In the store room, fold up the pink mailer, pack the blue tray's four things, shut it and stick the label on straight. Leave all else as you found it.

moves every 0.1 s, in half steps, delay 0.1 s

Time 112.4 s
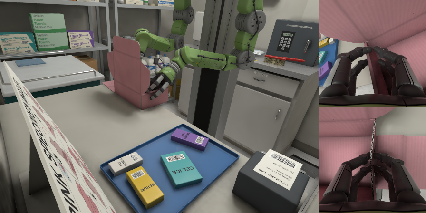C528 R462595482472590468432505573000t519493646i518506644m482507645r482494645e525551562 L492586438438555445461540583003t518509645i518491641m482489647r482521646e604555491

Lt500478488i500526487m500536477r500470485
Lt500484491i500523490m500532480r500477489
Lt500492496i500514497m500523488r500487495
Lt500499499i500504501m500514494r500497499
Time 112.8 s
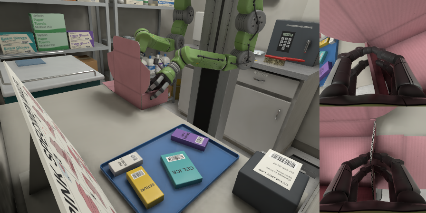C528 R462595482472590468432505573000t519493646i518506644m482507645r482495645e525551562 L492586437437555444461540583000t518503642i518493640m482493645r482514643e604555491

Lt500506502i500494505m500504499r500507502
Lt500506502i500493505m500503499r500508502
Lr500506502
Lt500495498i500504501m500515494r500493498
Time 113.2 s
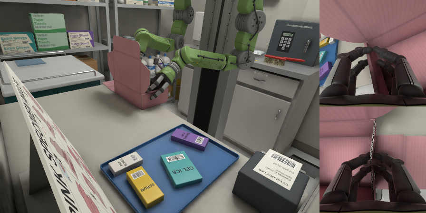C528 R462595482472590468432505573000t519493646i518506644m482507645r482495645e525551562 L492586438437555445461540583001t518509644i518491640m482490646r482520645e604555491

Lt500484492i500517494m500528485r500478491
Lt500478487i500526487m500536477r500470485
Lt500484491i500523490m500532480r500477489
Lt500492496i500513496m500523487r500487495
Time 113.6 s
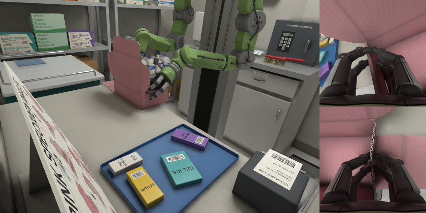C528 R462595482472590468432505573000t519493646i518506644m482507645r482495645e525551562 L492586437437555444461540583000t518503642i518493639m482493645r482514643e604555491

Lt500499499i500504501m500514493r500496499
Lt500505502i500494505m500504498r500506502
Lt500506502i500493505m500503499r500508502
Li500493505
Lt500495498i500504501m500515494r500494498
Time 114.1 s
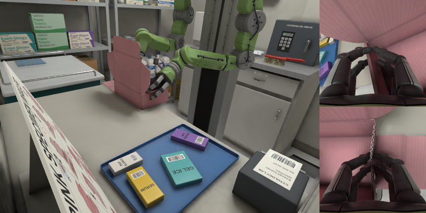C528 R462595482472590468432505573000t519493646i518506644m482507645r482494645e525551562 L491586438437555445461540583001t518508644i518491640m482490646r482520645e604555491

Lt500484492i500517494m500528485r500478491
Lt500478488i500526488m500536477r500470485
Lt500484491i500523490m500532480r500477489
Lt500492495i500513496m500523487r500487495
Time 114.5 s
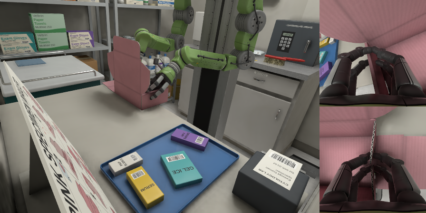C528 R462595482472590468432505573000t519493646i518506644m482507645r482495645e525551562 L492586437437555444461540583000t518503642i518493639m482493645r482514643e604555491

Lt500499499i500504501m500514493r500496499
Lt500506502i500494505m500504498r500506502
Lt500506502i500493505m500503499r500507502
Li500493505
Lt500493497i500506500m500518492r500491497
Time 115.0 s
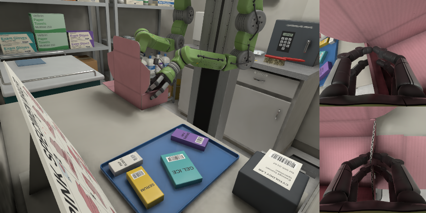C528 R462595482472590468432505573000t519493646i518506644m482507645r482495645e525551562 L492586438437555445461540583000t518508644i518492640m482490646r482518644e604555491

Lt500482491i500520493m500530483r500476490
Lt500478488i500526488m500536477r500471486
Lt500486492i500521491m500531481r500479490
Lt500493496i500512497m500521488r500489495
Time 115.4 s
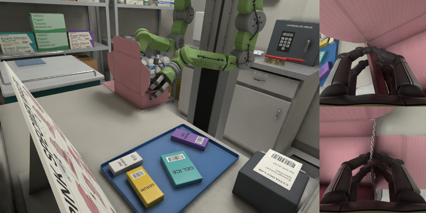C528 R462595482472590468432505573000t519493646i518506644m482507645r482495645e525551562 L492586438437555444461540583000t518503642i518493640m482492646r482514643e604555491

Lt500500499i500502502m500512495r500498500
Lt500507503i500493506m500503499r500508503
Lt500506502r500507502
hold
Lt500492496i500507499m500518491r500490496
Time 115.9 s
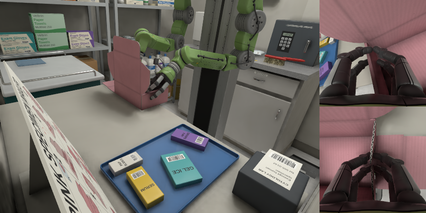C528 R462595482472590468432505573000t519493646i518506644m482507645r482495645e525551562 L492586438437555444461540583001t518508645i518492641m482490647r482519645e604555491

Lt500481490i500520491m500531482r500475489
Lt500478488i500526487m500536477r500471486
Lt500485492i500521491m500531481r500479490
Lt500493496i500512497m500522488r500488495
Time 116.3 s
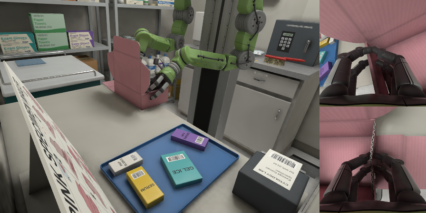C528 R462595482472590468432505573000t519493646i518506644m482507645r482495645e525551562 L492586437437555444461540583000t518503642i518493639m482492645r482514643e604555491

Lt500500499i500503502m500513494r500498500
Lt500507503i500493506m500503499r500508503
hold
Lt500504502
Lt500493497i500505501m500517493r500491497
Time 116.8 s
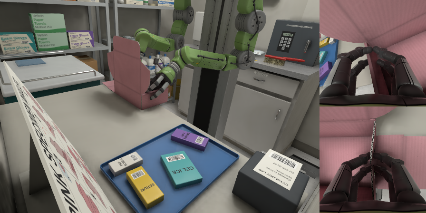C528 R462595482472590468432505573000t519493646i518506644m482507645r482495645e525551562 L492586438437555445461540583001t518508645i518492641m482490646r482519645e604555491

Lt500482490i500518492m500530483r500476489
Lt500478487i500526487m500536477r500470485
Lt500485491i500522490m500532480r500478489
Lt500492496i500512497m500522488r500488495
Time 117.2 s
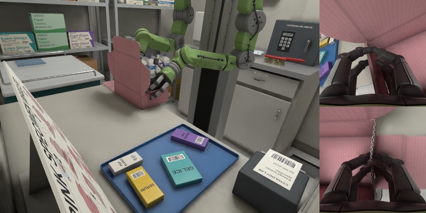C528 R462595482472590468432505573000t519493646i518506644m482507645r482495645e525551562 L492586437437555444461540583000t518503642i518493639m482492646r482514643e604555491

Lt500499499i500503502m500513494r500497499
Lt500506503i500493506m500503499r500507503
Lt500506502r500508502
Li500493505r500506502
Lt500493497i500505500m500517493r500492497
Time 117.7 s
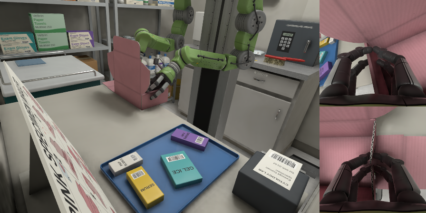C528 R462595482472590468432505573000t519493646i518506644m482507645r482495645e525551562 L492586438437555444461540583000t518508645i518492641m482490647r482519645e604555491

Lt500483491i500518493m500530483r500476490
Lt500478488i500526487m500536477r500470485
Lt500485491i500522490m500532480r500478489
Lt500492496i500512497m500522488r500488495
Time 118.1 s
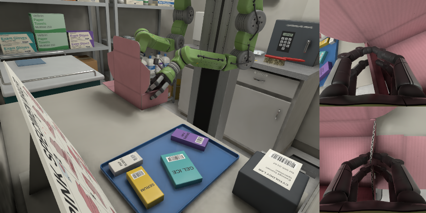C528 R462595482472590468432505573000t519493646i518506644m482507645r482495645e525551562 L492586438437555444461540583000t518503643i518493640m482492646r482514643e604555491

Lt500499499i500503502m500513494r500498499
Lt500506503i500493506m500503499r500508503
Lt500506502
Lr500506502
Lt500494496i500505500m500517492r500491496
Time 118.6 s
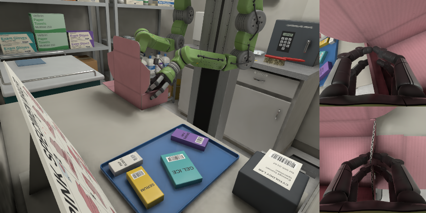C528 R462595482472590468432505573000t519493646i518506644m482507645r482495645e525551562 L492586438437555444461540583000t518508645i518492641m482490647r482520645e604555491

Lt500483490i500518492m500530483r500476489
Lt500478488i500526487m500536477r500470485
Lt500487493i500519492m500529482r500481491
Lt500494498i500510499m500520490r500491497
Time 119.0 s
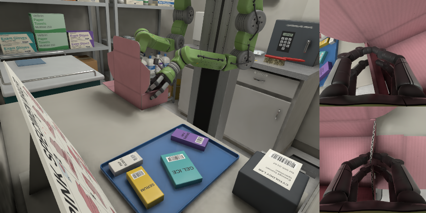C528 R462595482472590468432505573000t519493646i518506644m482507645r482495645e525551562 L492586437437555444461540583000t518503642i518493639m482492646r482514643e604555491

Lt500502501i500500503m500510496r500501501
Lt500506503i500493506m500503499r500508503
hold
Lt500503500i500495504m500506497r500504501
Lt500490495i500509498m500521490r500487495
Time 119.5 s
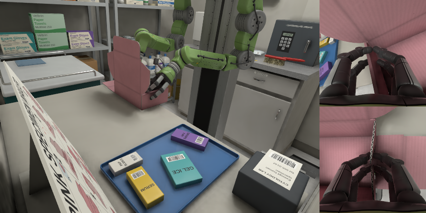C528 R462595482472590468432505573000t519493646i518506644m482507645r482495645e525551562 L492586438437555445461540583000t518508645i518492641m482490647r482520645e604555491

Lt500480489i500522490m500533480r500473487
Lt500480489i500525488m500536477r500472486
Lt500487493i500519493m500529483r500481492
Lt500495497i500510499m500520490r500491497
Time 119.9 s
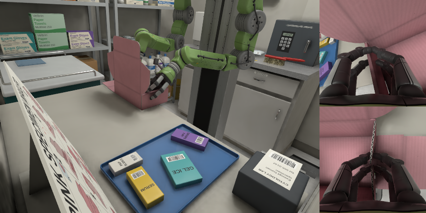C528 R462595482472590468432505573000t519493646i518506644m482507645r482495645e525551562 L492586437437555444461540583000t518503643i518493639m482493646r482514643e604555491

Lt500501500i500500503m500510495r500501500
Lt500506503i500493506m500503499r500508503
Lt500506502r500507502
Lt500503501i500495505m500506498r500504502
Lt500490495i500509498m500521490r500487495
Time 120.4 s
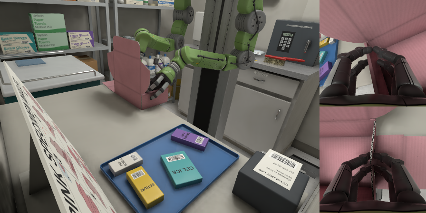C528 R462595482472590468432505573000t519493646i518506644m482507645r482495645e525551562 L492586438437555444461540583000t518508645i518492641m482490647r482520645e604555491

Lt500480489i500522490m500533480r500473488
Lt500479488i500525487m500536477r500471486
Lt500487492i500519492m500529482r500481491
Lt500494497i500510499m500520490r500491497
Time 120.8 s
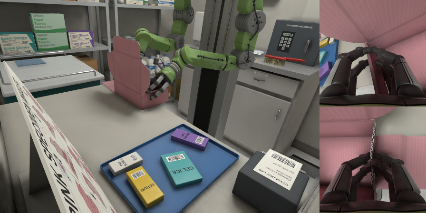C528 R462595482472590468432505573000t519493646i518506644m482507645r482495645e525551562 L492586437437555444461540583000t518503642i518493639m482492646r482514643e604555491

Lt500501500i500500503m500510495r500501500
R502530504 Lt500507503i500493506m500503499r500508503
R502524504 Lt500506502r500507502
R502518502
R502510502 Lt500492496i500507500m500518492r500489496
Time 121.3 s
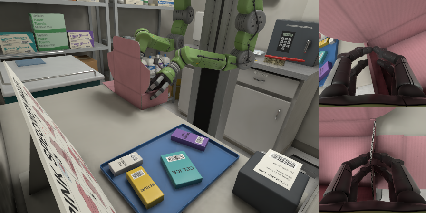C528 R462595482472590468432505573000t519493646i518506644m482507645r482494645e525551562 L492586438437555444461540583001t518508645i518492640m482490647r482520645e604555491

R502502502 Lt500481490i500519492m500531482r500475489
R500496500 Lt500478487i500525487m500536476r500471485
R498494498 Lt500484491i500518492m500532481r500480491
R498496498 Lt500491495i500509498m500523488r500490496
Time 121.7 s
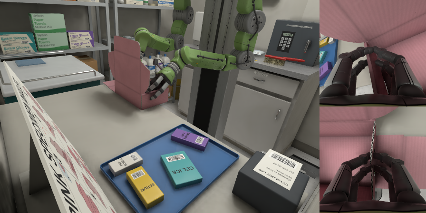C528 R463595483473591469433505574000t519493646i518506644m482507646r482495646e525550562 L491586437438555445461540583000t518505643i518495639m482491646r482513643e604555491

Lt500498499i500499503m500513495r500500501
Lt500504502i500490506m500504499r500509503
Lt500504502
Lt500503501
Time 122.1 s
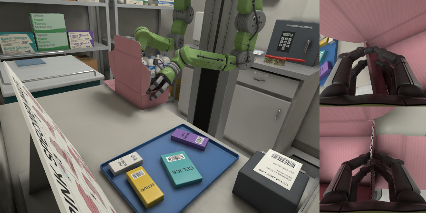C528 R463594483473591469433505574000t519493646i518506645m482507646r482494646e525550562 L491586438438556445461540583000t518507644i518495640m482490646r482515644e604555491

Lt500497498i500498503m500513495r500497499
Lt500486493i500512496m500526487r500481493
Lt500478487i500523488m500538477r500469485
R497506494 Lt500483491i500519491m500533480r500478489
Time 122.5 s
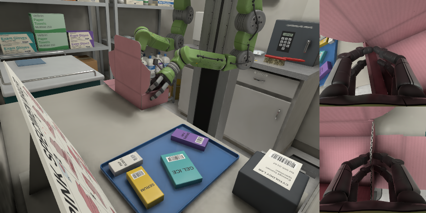C528 R463594483473591469433505574000t519493646i518506645m482507646r482494646e525550562 L491587438438556445461540583000t518506643i518494640m482489646r482516644e604555491

Lt500491495i500509498m500523488r500490496
R495504494 Lt500498499i500500503m500514494r500501500
Lt500505502i500491506m500505499r500510503
Li500491506
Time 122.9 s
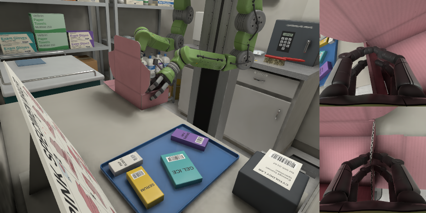C528 R463594483473591469433505574000t519493646i518506645m482507646r482495646e525550562 L491587438438556445461540583000t518505643i518495639m482490646r482513643e604555491

Ri500468479m500467478 Lr500507502
Lt500493497i500502501m500517493r500492497
Lt500483492i500515494m500530484r500477491
Lt500478487i500523488m500537476r500470485
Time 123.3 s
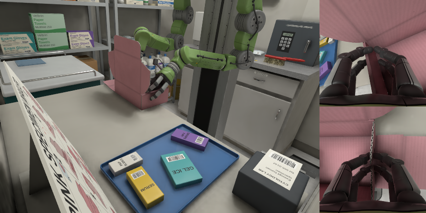C528 R463594483473591469433505574000t519493646i518506645m482507645r482494646e524550562 L491587438438556445462540583000t518508645i518493640m482488647r482520645e604555491

Lt500485492i500516493m500530482r500483492
Lt500493496i500506499m500521490r500493498
Lt500500499i500497504m500511496r500503502
Lt500505502i500491506m500505499r500509503
Lm500505498
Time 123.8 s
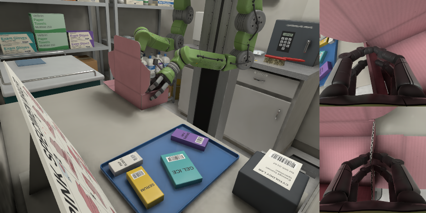C528 R463594483473591469433505574000t519493646i518506645m482507645r482495646e524550562 L491587438438556445461540583000t518506644i518495639m482490646r482514643e604555491

Lt500502501i500491505
Lt500495498i500499502m500514494r500495498
Lt500485492i500513495m500528486r500480492
Lt500478487i500524488m500538476r500469485
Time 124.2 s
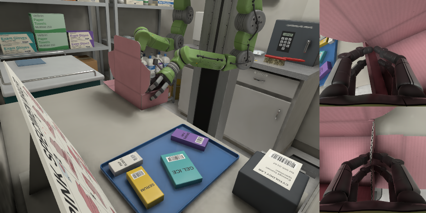C528 R463594483473591469433505574000t519493646i518506645m482507645r482494646e524550562 L491587438438556445462540583000t518509645i518493640m482488647r482520645e604555491

Lt500484491i500518492m500532481r500480491
Lt500491495i500508498m500523488r500491496
Lt500498499i500498503m500513495r500501501
Lt500504502i500490506m500505499r500509503
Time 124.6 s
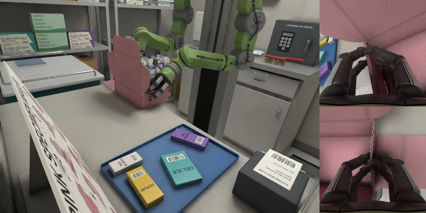C528 R463594483474591469433505574000t519493646i518506645m482507645r482495646e524550562 L491587437438556445461540583000t518506644i518496639m482491646r482513643e604555491

hold
hold
Lt500495497i500499502m500514494r500496498
Lt500485492i500512495m500528485r500480492
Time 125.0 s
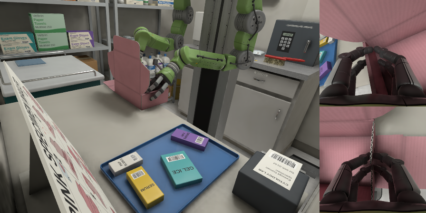C528 R462594483474591469433505574000t519493646i518506645m482507645r482494646e524550562 L491587438438556445462540583000t518509646i518494640m482488647r482521646e604555491

Lt500478487i500523488m500538476r500469485
Lt500484491i500517492m500533481r500480491
Lt500491496i500508499m500523489r500492497
Lt500498499i500498503m500513495r500501501
Lt500504501i500490506m500505498r500510503
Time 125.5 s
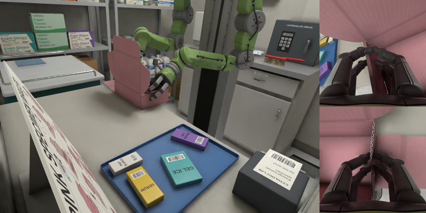C528 R463594483474591469433505574000t519493646i518506645m482507645r482495646e524550562 L491587437438556445461540583000t518506644i518496639m482490646r482513643e604555491

Lt500504501
Lm500506498
Lt500493497i500502501m500517492r500493497
Lt500483492i500515494m500531484r500477491
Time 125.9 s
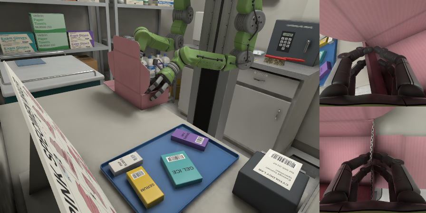C528 R462594483474591469433505574000t519493646i518506645m482507645r482494646e524550562 L491587438438556445462540583000t518509645i518493640m482487647r482522645e604555491

Lt500478488i500523488m500538476r500470485
Lt500483490i500519491m500534480r500480491
Lt500490494i500510497m500525487r500490496
Rt500523486i499468479m499466477 Lt500497498i500500502m500516493r500500501
Lt500504502i500491506m500506499r500510504
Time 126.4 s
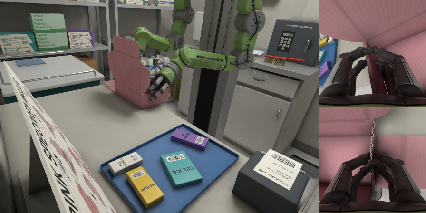C528 R463594483474591469433505574000t519493646i518506645m482507645r482494646e524550562 L491587437438556445461540583000t518505644i518496639m482490646r482512642e604555491

Lt500504501i500490505m500506498r500510503
Lt500503501i500490505r500508502
Lt500496498i500499502m500515494r500496498
Lt500485493i500512496m500528486r500480492
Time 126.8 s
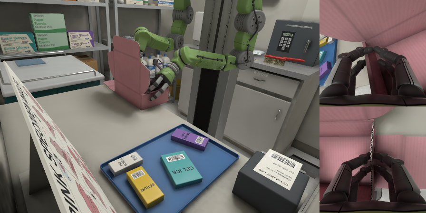C528 R462594483474591469433505574000t519493646i518506645m482507645r482494646e524550562 L491587438438556445462540583000t518509645i518493640m482487647r482521645e604555491

Lt500477487i500523488m500539476r500469485
Lt500484491i500518492m500533481r500480491
Lt500491495i500508498m500523488r500492497
Lt500498499i500498503m500514494r500502501
